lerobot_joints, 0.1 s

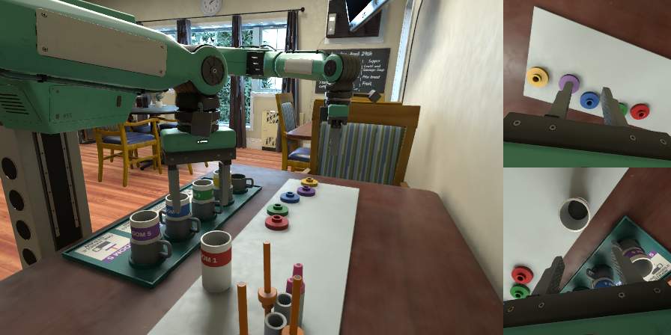R joints 89 40 -97 108 -93 82 -68, 547 -158 134, 0 1 -100, -70 -72 0, 70. L joints 89 35 -94 74 90 -85 -133, 716 251 158, 0 0 -100, 15 -99 0, 42. Torso joints 604. Base. Camera 791 -539 326, -36 89 -28, 93 38 2
{"right_j1.pos": 88.6, "right_j2.pos": 40.2, "right_j3.pos": -97.2, "right_j4.pos": 108.1, "right_j5.pos": -93.5, "right_j6.pos": 82.2, "right_j7.pos": -67.7, "right_grip.pos": 63, "left_j1.pos": 89.1, "left_j2.pos": 35.2, "left_j3.pos": -93.7, "left_j4.pos": 73.6, "left_j5.pos": 90.2, "left_j6.pos": -85.5, "left_j7.pos": -132.9, "left_grip.pos": 38, "t1.pos": 603.9, "forward.pos": 0.0, "left.pos": 0.0, "turn_left.pos": 0.0}

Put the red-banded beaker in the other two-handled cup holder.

{"right_j1.pos": 88.8, "right_j2.pos": 40.8, "right_j3.pos": -97.8, "right_j4.pos": 102.0, "right_j5.pos": -92.8, "right_j6.pos": 81.4, "right_j7.pos": -74.4, "right_grip.pos": 63, "left_j1.pos": 89.2, "left_j2.pos": 35.2, "left_j3.pos": -93.6, "left_j4.pos": 73.6, "left_j5.pos": 90.3, "left_j6.pos": -85.6, "left_j7.pos": -132.9, "left_grip.pos": 38, "t1.pos": 602.1, "forward.pos": 0.0, "left.pos": 0.0, "turn_left.pos": 0.0}
